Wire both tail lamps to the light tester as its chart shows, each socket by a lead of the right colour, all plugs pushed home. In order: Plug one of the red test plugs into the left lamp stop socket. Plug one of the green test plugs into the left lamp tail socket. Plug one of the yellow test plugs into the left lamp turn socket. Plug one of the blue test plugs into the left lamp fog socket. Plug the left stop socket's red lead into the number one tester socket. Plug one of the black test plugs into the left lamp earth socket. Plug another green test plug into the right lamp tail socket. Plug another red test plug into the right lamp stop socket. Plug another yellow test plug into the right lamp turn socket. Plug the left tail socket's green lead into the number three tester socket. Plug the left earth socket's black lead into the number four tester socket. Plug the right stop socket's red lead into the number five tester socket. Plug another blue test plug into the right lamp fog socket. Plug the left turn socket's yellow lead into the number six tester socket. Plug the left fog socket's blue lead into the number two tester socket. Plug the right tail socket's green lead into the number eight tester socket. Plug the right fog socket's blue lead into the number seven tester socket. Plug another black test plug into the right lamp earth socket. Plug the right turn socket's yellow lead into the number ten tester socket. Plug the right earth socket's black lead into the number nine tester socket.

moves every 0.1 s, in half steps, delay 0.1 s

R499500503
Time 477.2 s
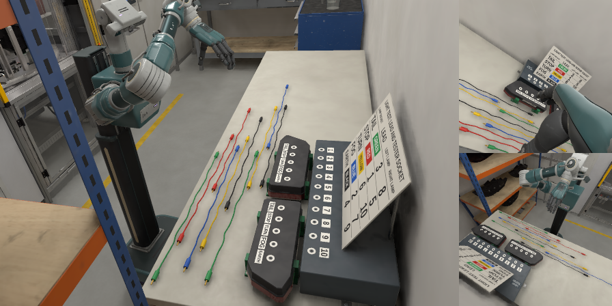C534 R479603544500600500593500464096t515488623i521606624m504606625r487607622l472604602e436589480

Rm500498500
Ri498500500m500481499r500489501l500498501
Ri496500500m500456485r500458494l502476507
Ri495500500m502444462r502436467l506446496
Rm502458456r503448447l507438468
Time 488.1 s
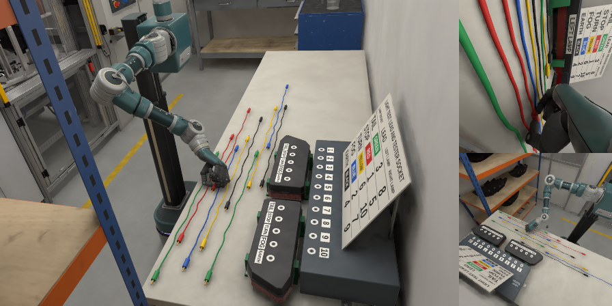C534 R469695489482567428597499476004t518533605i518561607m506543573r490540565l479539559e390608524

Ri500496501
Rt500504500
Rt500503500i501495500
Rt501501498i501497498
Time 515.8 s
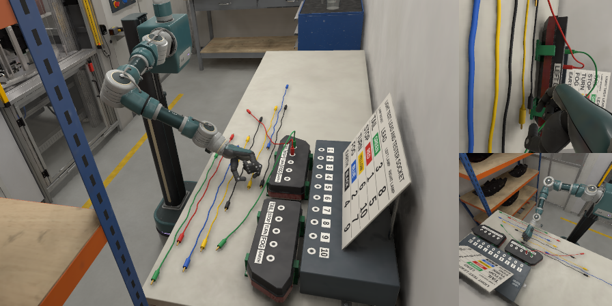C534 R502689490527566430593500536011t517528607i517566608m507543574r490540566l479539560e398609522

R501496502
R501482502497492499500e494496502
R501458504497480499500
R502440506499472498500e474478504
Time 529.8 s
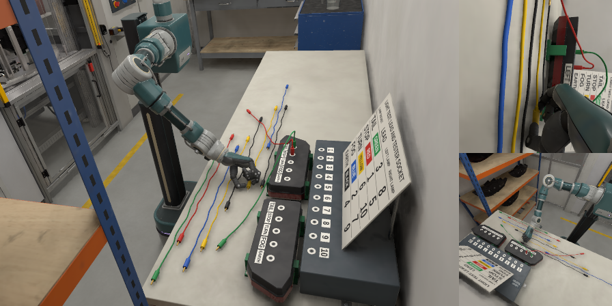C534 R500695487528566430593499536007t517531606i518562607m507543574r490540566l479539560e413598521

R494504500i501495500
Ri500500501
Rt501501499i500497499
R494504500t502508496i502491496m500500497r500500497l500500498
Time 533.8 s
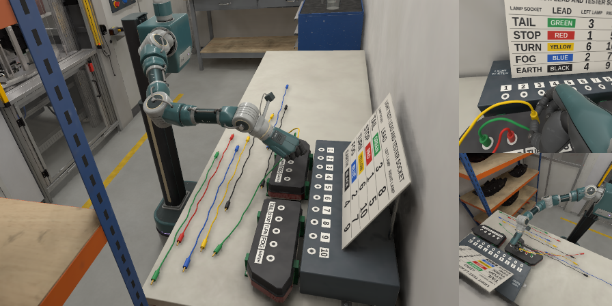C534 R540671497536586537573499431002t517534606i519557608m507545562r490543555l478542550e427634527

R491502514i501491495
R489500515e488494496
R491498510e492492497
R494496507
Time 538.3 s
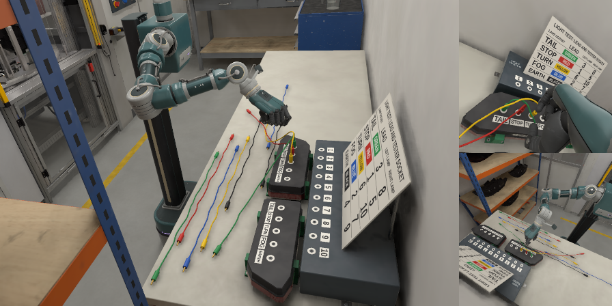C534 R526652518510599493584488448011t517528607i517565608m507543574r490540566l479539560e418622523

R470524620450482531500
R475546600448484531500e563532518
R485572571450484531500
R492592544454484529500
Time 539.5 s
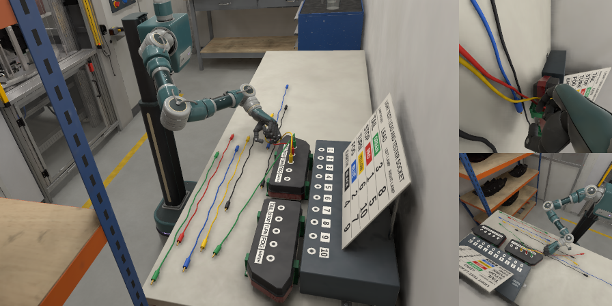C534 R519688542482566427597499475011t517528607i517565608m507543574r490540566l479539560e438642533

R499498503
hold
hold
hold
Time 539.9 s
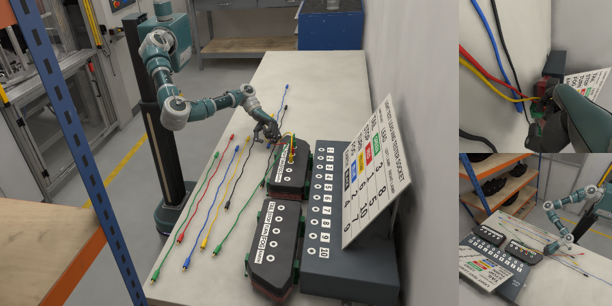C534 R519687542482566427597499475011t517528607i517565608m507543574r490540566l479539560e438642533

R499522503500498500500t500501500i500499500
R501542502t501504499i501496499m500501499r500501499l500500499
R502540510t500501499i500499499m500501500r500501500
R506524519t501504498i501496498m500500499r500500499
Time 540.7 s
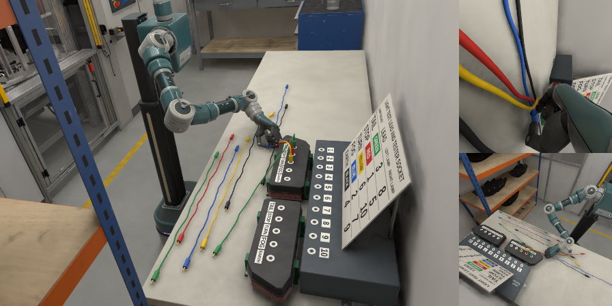C534 R521695547483566427597499476008t517531606i517564608m507544574r490540566l479539560e441646537

hold
hold
Rt500502500i500497500
Rt500505500i501495500
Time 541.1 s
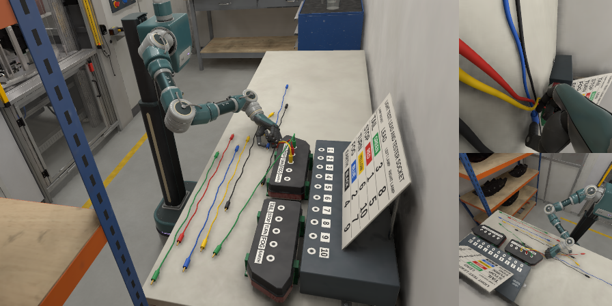C534 R521696547483566427597498476009t517530606i517565608m507544574r490540566l479539560e441647537

Ri501494499
Ri501494499
Ri501494499
Ri500499499
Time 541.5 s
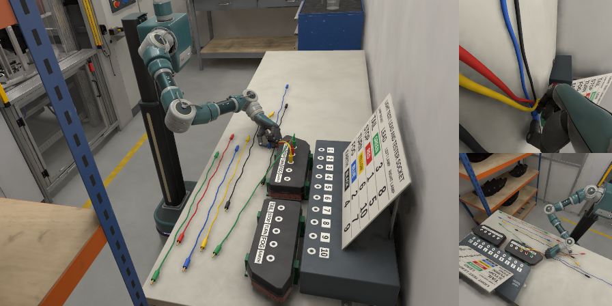C534 R521695547483566427597498476003t517535606i518562609m507544574r490540566l479539560e441647537

Rt500499500i500498499
Rt501504497i502491496m500500499r500500499l500500498
Rt502511493i503485492m500500497r500500497l501500497
R496506506t502516490i504481488
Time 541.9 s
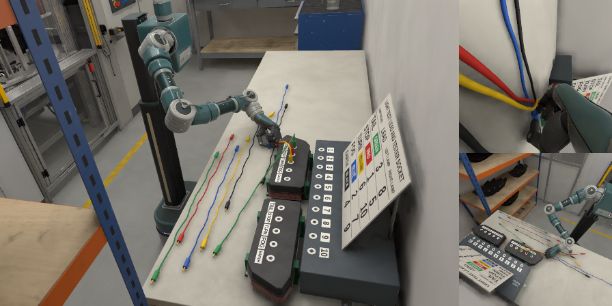C534 R521695547483566427597498476001t517536605i518560608m507544574r490540566l478539559e441647537

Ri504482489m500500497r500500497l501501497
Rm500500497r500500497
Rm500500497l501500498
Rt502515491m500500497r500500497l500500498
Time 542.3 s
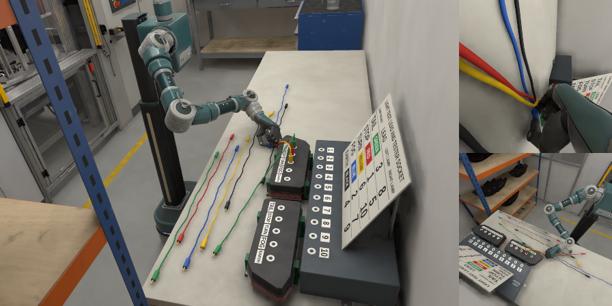C534 R521695547483566427597498476000t518537605i518560608m507544570r490540562l479540556e441647537

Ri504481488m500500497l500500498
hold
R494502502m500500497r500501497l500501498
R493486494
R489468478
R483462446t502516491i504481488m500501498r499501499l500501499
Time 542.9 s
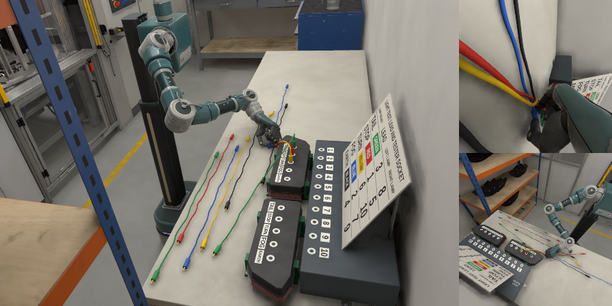C534 R521695547483567427597499476000t518536605i518560608m507544565r490541558l479541552e441646537

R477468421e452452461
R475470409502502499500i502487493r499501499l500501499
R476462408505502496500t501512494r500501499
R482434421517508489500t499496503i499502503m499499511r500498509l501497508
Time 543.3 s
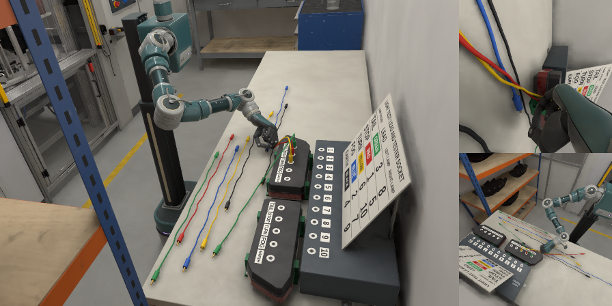C534 R517688531483567428597499476000t518542603i520552605m507545563r490542557l478542551e432637530

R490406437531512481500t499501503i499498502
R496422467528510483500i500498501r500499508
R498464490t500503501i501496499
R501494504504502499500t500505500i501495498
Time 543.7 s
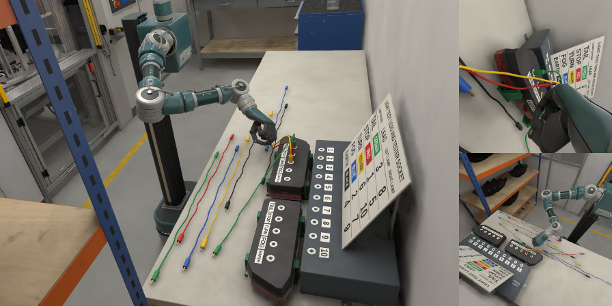C534 R514673518486579441595494469000t517540607i519552608m506543573r490540565l479539559e420626524

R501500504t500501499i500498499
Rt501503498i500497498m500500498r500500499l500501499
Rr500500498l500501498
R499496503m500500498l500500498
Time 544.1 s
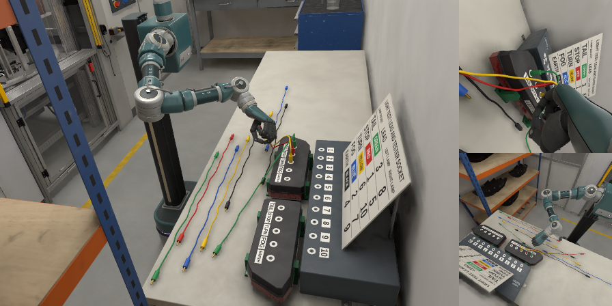C534 R515673518486580442595494468000t517541607i519552609m506544574r490540566l479539559e420626524

R503464512496504501500t500501499i500500499
R508420525493510505500t500494499i499507499m500500501r500500501l500500501
R511412556492514507500t500488501i499513500m500500502r500500502
R513438587490516508500t500488500i498513500l500500502
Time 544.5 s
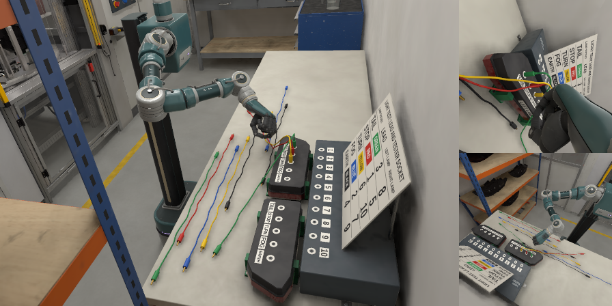C534 R515665520483579441594494465000t517540606i519553608m506544572r490540564l479539558e424626524

R515484602488516509500
R512526601487516511500m500500501e595538544
R509562576489516511500i500501500
R504580543490514508500
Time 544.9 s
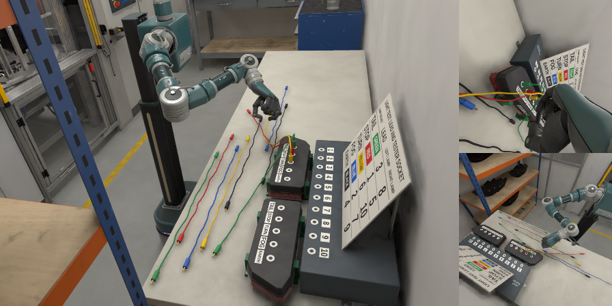C534 R518660539471573438589497455011t517528606i517566608m506544574r490540566l478539560e443632531

R500592517491512506500
R499592507493512505500
R500586504495508504500
R500576504496504501500
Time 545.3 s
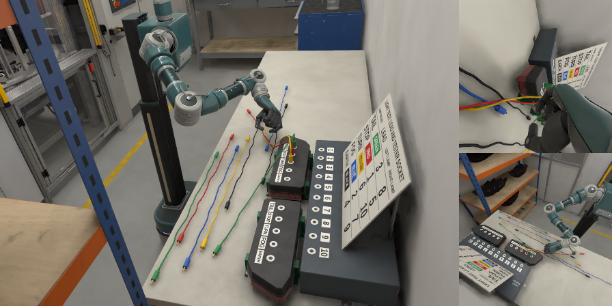C534 R518678544462568437585499447012t517528606i517566608m506544574r490540566l478539560e449641538

R499548503498502501500
R499520503e501502502
hold
hold
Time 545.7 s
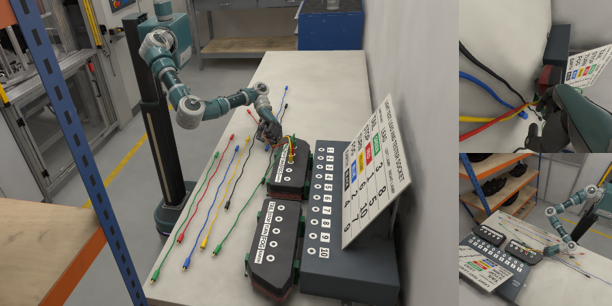C534 R519689545459566437583499445012t517528606i517566608m506544574r490540566l478539560e450646541

hold
Ri500499500
hold
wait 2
R496516501
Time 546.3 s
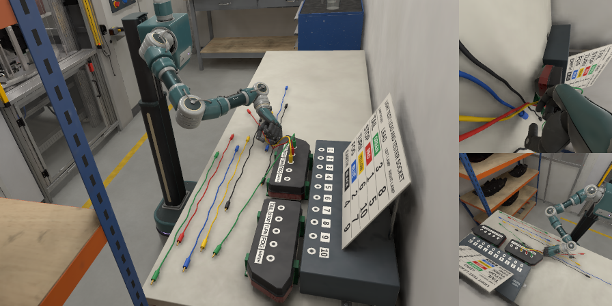C534 R519689545459566437584499445012t517528606i517566608m506544574r490540566l478539560e450645541

R494532500498498501500t500503499i500497499m500500499r500500499l501500499
R494536500t500502500i500498500m501500500r500500501l501500500
R496526500t500503499i500497499m500500499r500500499
R496516500t501505498i501494497m500500497r500500497l500501498
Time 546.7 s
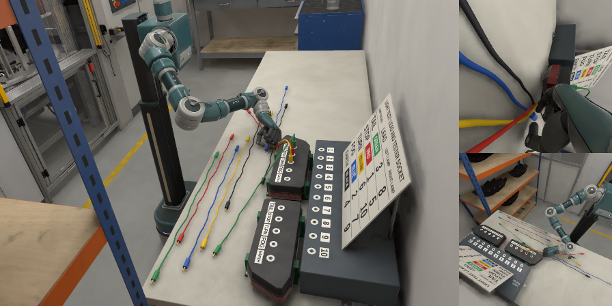C534 R518695544460566436584499446009t517530606i517565608m507544574r490540566l479539559e449647541

Rt501507497i502492496r500500497l500500497
Ri501493497m500500497r500500497l501500497
Rt500497501i500501501m500500503r500500503l500500502
Rt499494503i499502503m500500502r500500502l500500502
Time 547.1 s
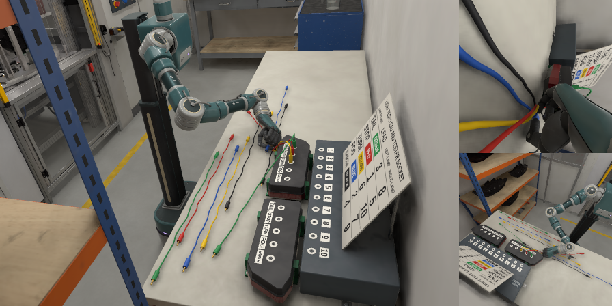C534 R518695544460566436584498445002t518536603i518562605m506544570r490540563l479539556e449647541

Rt499493504i499502503m500500502r500500502
R495508504501500502500t500497502m500500501r500500501l500500501
Ri500501502
R494504500t500501499m500500501
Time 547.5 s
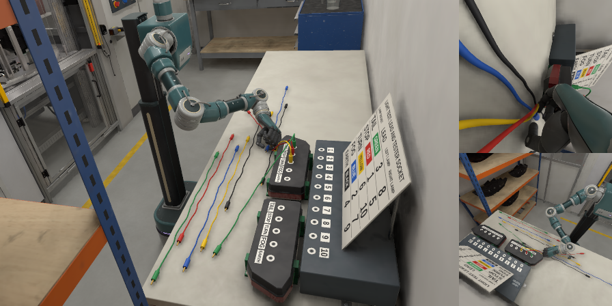C534 R518695544461566436584497445009t518529607i518564608m506543573r490540566l479539559e449648542

R489500500
R483500500i500500501
R478502500i500499501
R480506499i500498500
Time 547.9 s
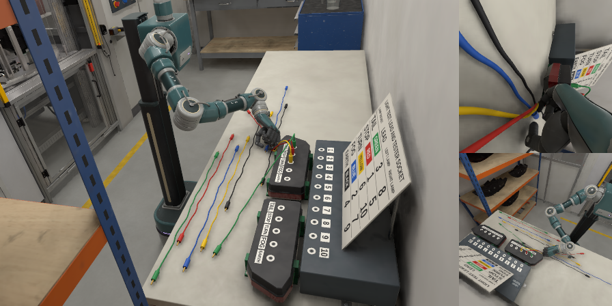C534 R516695544461566436584498446009t517530606i517566609m506543574r490540566l479539559e448647541

R489510500
Ri500497499
hold
R494508502i500496499
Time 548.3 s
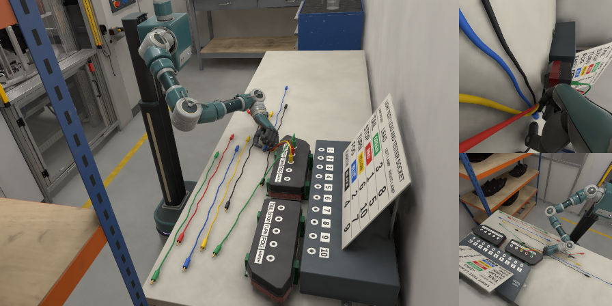C534 R515695544461567436584497445009t517530606i517566608m506543574r490540566l479539559e446647540

Ri501496500
hold
hold
hold
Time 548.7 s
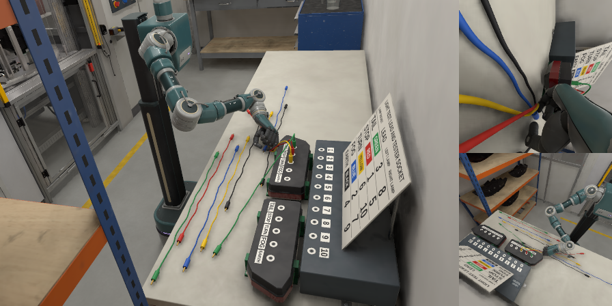C534 R515695544461567436584497445009t517530606i517565608m506543574r490540566l479539559e446648540

R495500504i501496499
R495494504
R491494504i501495499
R484496504
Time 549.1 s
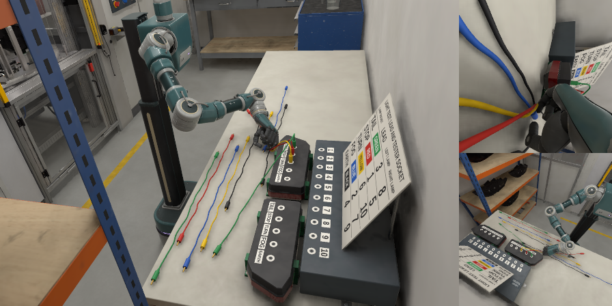C534 R515694544460566437584498445007t517530606i518563608m506543574r490540566l479539559e446647540

R481498506
R481500506i500499499
R489504504i500500499
R497508503i500501499
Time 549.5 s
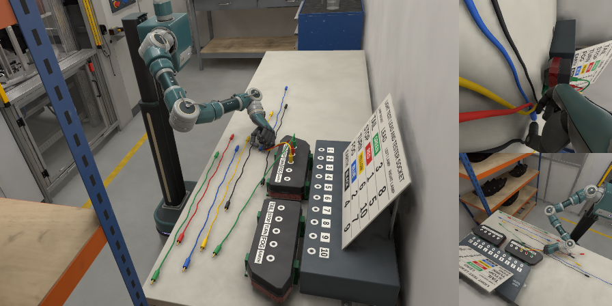C534 R511695544460566437584498445007t517530606i518561607m506543574r490540566l479539559e444647539

R501510502i500501500
R499508503
hold
Ri500501501
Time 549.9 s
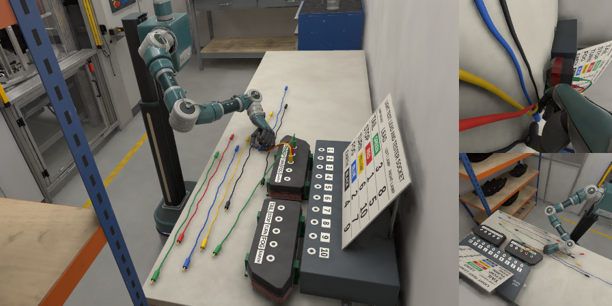C534 R512696544460566437584498445007t517531606i518563607m506543574r490540566l479539559e444648539

Rt501499501
hold
hold
hold
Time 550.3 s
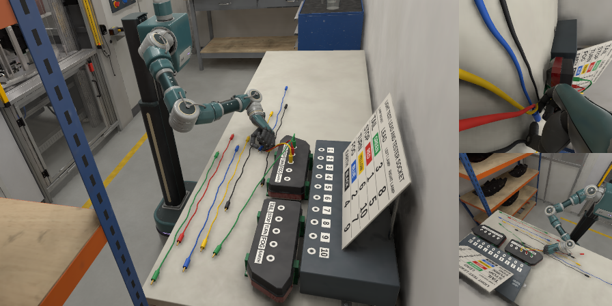C534 R512696544460566437584498445007t517531606i518563607m506543574r490540566l479539559e444648539

Rt501504501i501496501
R499504503
Ri501495500
Rt501503500i501494500
Ri500499499
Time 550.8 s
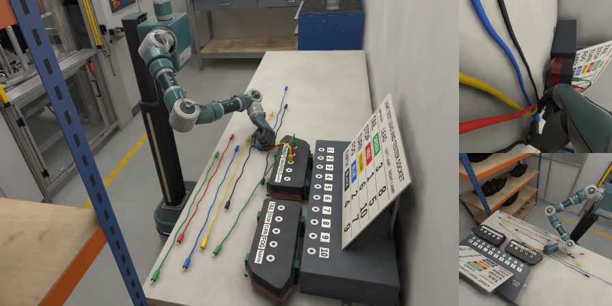C534 R512696544460566437584498445003t517534607i518561609m506543574r490540566l479539559e444648540

Ri500499499
Rt501503497i501493496m500500499r500500499l500500499
Rt502510494i503486493m500500497r500500497l500500497
Rt502516490i504480488l501500497
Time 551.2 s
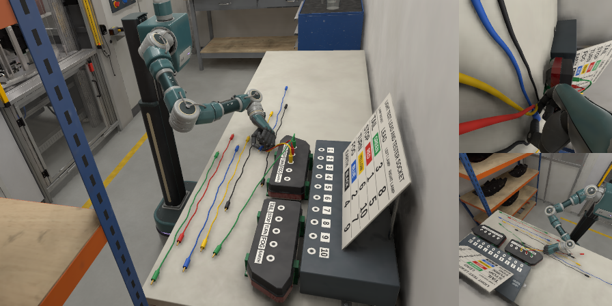C534 R512696544460566437584498445001t517536606i518561608m506543573r490540565l478539559e444648540

Ri504482489m500500497r500500497
R495506504i503481489m500500497r500500497l501501498
Rm500500497l501501498
Rt502515491m500500497r500500497l500500498
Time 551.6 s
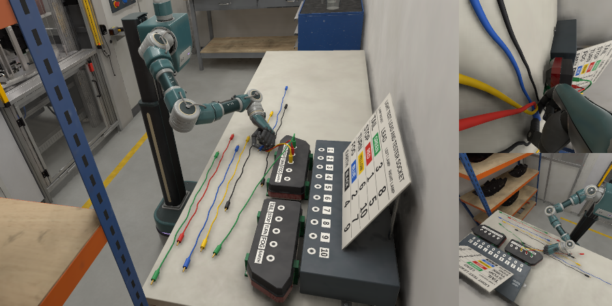C534 R512696544460566437584498445000t518537605i518560608m507543569r490540561l479540556e444648540

Rm500500497r500500497l500500498
hold
Rm500500497r500501498l500501498
R495500504
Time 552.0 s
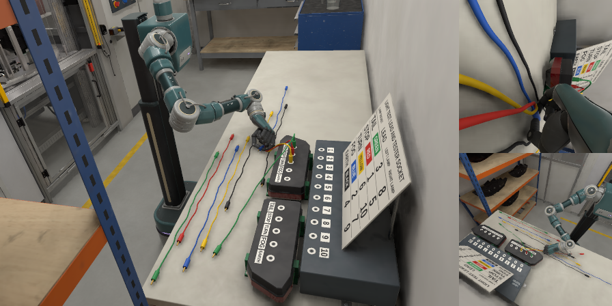C534 R512696544460566437584498445000t518537605i519560608m507543566r490540559l479540553e444648540

R495488504
R497474503i504480488m500501498r500501499l500501499e503484490
R499462503t502514491i503481488
R497464503t501511494i502485491r499501498l500501499
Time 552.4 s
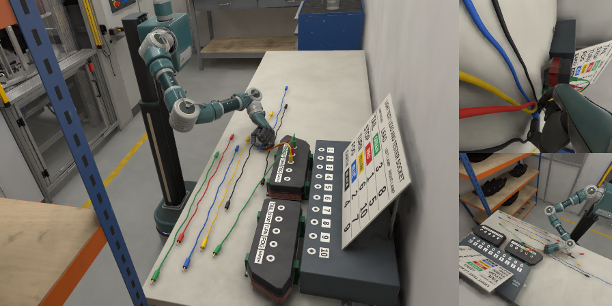C534 R512693544460566437584498446000t518536605i519559609m507544564r490541557l478541552e445647539

Rt501507496i502489494m500501499l500501499
R498494501r499501499
Rt501507497r500502499
hold
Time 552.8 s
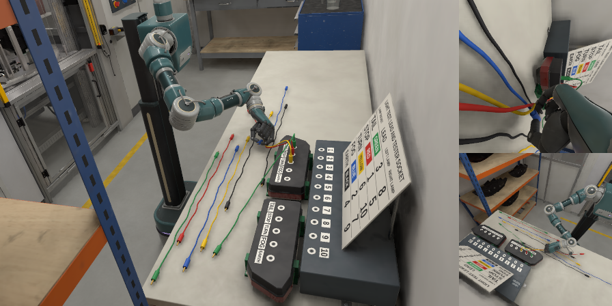C534 R512689544460566437584499446001t517535605i519558609m507545562r490542556l478542551e445645538

hold
hold
hold
R491492461
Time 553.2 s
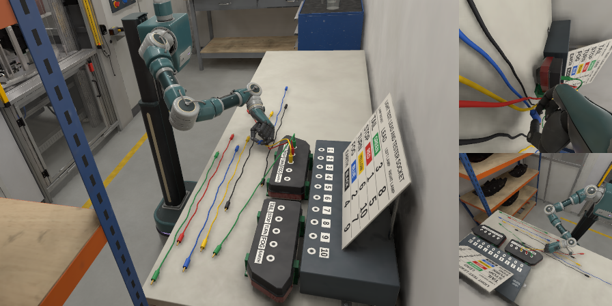C534 R512689544460566437584499446001t517535606i518558609m507545562r490543555l478542551e445645538

R485486420
R479482399502500499500t501509496i502490494m500500501
R480472402507500495500t501508497
R486440415518500486500e434436458
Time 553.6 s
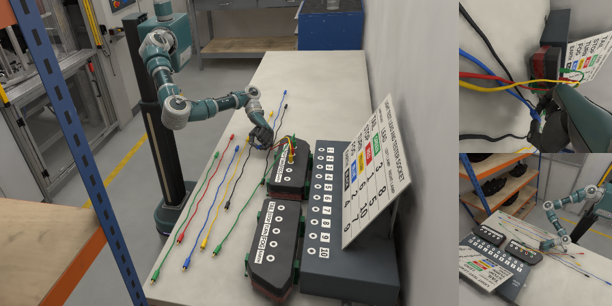C534 R509687530460566437584499445001t517535606i518558609m507545562r490543555l478542551e437640532

R493406434533502476500
R499384455543504468500t501509496
R508382471550504463500
R522394470552504462500
